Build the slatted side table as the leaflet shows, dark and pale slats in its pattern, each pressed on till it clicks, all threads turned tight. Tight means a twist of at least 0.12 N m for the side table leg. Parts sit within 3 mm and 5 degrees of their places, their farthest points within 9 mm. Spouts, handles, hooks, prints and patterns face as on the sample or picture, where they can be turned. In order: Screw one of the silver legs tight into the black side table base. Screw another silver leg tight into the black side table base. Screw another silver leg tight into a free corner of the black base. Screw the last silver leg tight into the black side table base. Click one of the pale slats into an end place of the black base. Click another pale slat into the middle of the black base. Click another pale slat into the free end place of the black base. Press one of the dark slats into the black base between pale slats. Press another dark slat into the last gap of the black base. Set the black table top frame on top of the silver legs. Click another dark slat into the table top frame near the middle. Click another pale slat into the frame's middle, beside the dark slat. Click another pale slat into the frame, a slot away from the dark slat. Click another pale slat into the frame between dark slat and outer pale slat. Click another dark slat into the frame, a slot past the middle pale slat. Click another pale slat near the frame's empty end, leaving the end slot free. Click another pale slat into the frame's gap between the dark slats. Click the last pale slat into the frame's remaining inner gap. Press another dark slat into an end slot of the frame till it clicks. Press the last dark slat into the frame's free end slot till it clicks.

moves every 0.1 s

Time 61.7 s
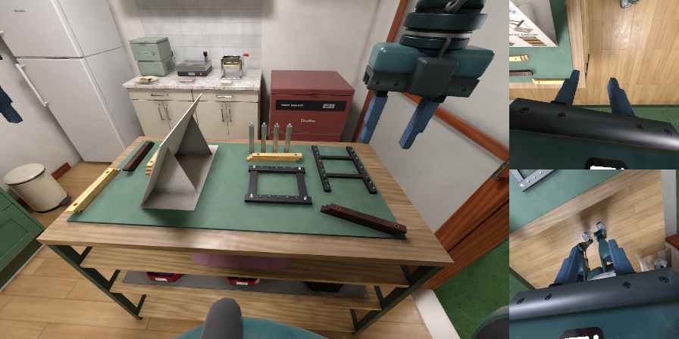C539 R552544318500600501595500469045e613503275 L398538318501600500478500402046e377501248 E493539

R549530516499517500500e524530487 L449517485500450500500
R548530516500517500500e521528487 L450516486499451500500e484526483
R548529516500516499500 L450516486499450500500e486524484
R545527516500516499500 L450517486500450500500e488523485
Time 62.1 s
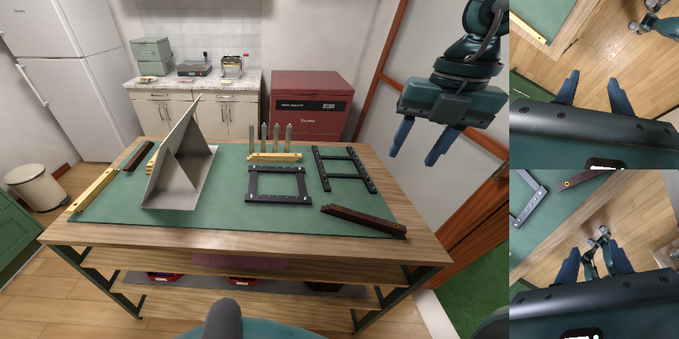C539 R573557325500600500585500447045e622515269 L377545312501600500549499413046e370512241 E493539

R537522513500513499500 L449517485500450501500e489524486
R526516509501509500500 L449516485499450501500
R513508505501505500500 L449517485499450500500
L449517485500450500500
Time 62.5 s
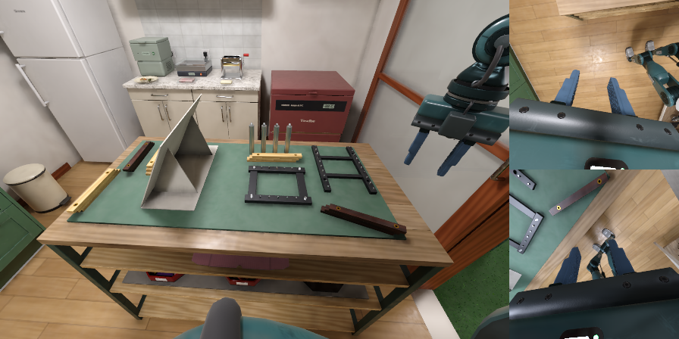C539 R585564328500600500576500435045e625522266 L358551307500600500592499460046e366521236 E493539

R500499500 L449517486500450500500
L449517486500450500500
R500500500 L449517486500450500500
L450516486500451500500
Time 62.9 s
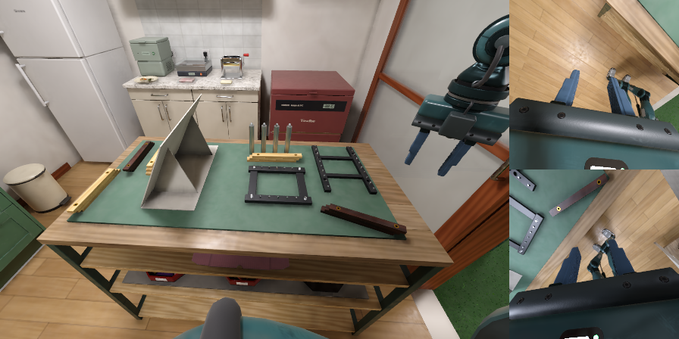C539 R585564329500600500576500435045e625522266 L334559300501600500592499540046e365525234 E493539

L450516486500451500500
L452515487500453501500
L460513490500461501500
L471509493500472500500
